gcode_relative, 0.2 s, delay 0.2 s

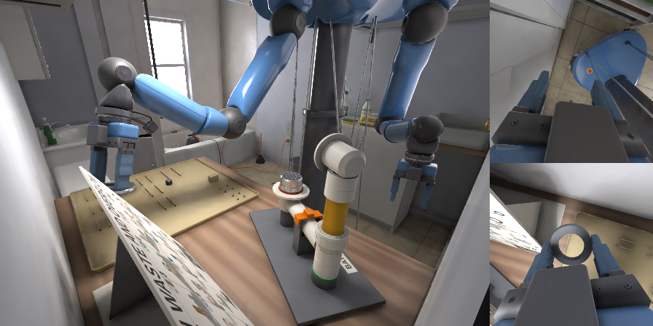R 488 -642 1042, 38 -10 -92, -38 -92 -6, 62. L 308 155 875, 11 -3 -99, -64 -77 -5, 70. Base. Camera 925 -356 1268, -92 0 -39, 0 100 -1

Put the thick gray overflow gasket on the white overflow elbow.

T1 G91 G1 X0.4 Y32.2 Z40.5 A5.1 B-8.0 C-3.5 S61.9
